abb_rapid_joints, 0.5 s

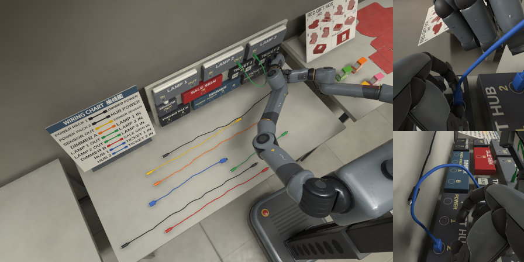R joints 40 60 -67 85 13 14 -3, 689 -176 86, 81 13 -57, 0 97 23, 15, tips 17 25 107, 26 67 109, 6 44 75, -13 41 67. L joints 59 11 -61 56 11 -17 -6, 767 -127 148, 81 0 -59, -15 96 -22, 4, tips 17 -32 106, 25 -61 110, 6 -45 64, -14 -43 56. Torso joints 642. Base. Camera 95 638 1279, 38 -19 -90, -45 -89 0
T_ROB_R: MoveAbsJ [40.4,59.8,-67.4,84.9,12.5,13.7,-3.1], vmax, fine, tool0;
T_ROB_R: g_MoveTo 14.6;
T_ROB_R: Set_thumb [16.9,24.6,107.4];
T_ROB_R: Set_index [25.8,67.4,108.6];
T_ROB_R: Set_middle [5.6,43.9,74.8];
T_ROB_R: Set_ring [-13.1,40.5,66.8];
T_ROB_L: MoveAbsJ [59.4,11.1,-61.4,55.8,11.3,-17.4,-6.2], vmax, fine, tool0;
T_ROB_L: g_MoveTo 3.9;
T_ROB_L: Set_thumb [16.9,-32.4,106.3];
T_ROB_L: Set_index [25.2,-60.6,109.6];
T_ROB_L: Set_middle [5.6,-44.9,63.6];
T_ROB_L: Set_ring [-13.6,-43.0,56.4];
Set_torso [641.5];
Set_base [0.0,0.0,0.0];

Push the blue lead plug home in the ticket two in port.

T_ROB_R: MoveAbsJ [40.8,59.5,-67.8,84.4,12.6,13.8,-2.9], vmax, fine, tool0;
T_ROB_R: g_MoveTo 15.0;
T_ROB_R: Set_thumb [16.9,24.0,107.3];
T_ROB_R: Set_index [25.4,67.6,108.6];
T_ROB_R: Set_middle [5.6,43.9,74.9];
T_ROB_R: Set_ring [-13.2,40.5,66.3];
T_ROB_L: MoveAbsJ [60.3,10.6,-61.7,53.7,12.4,-16.7,-6.5], vmax, fine, tool0;
T_ROB_L: g_MoveTo 0.0;
T_ROB_L: Set_thumb [20.9,-53.8,94.3];
T_ROB_L: Set_index [23.2,-37.4,93.4];
T_ROB_L: Set_middle [5.6,-45.0,63.5];
T_ROB_L: Set_ring [-13.5,-43.0,56.3];
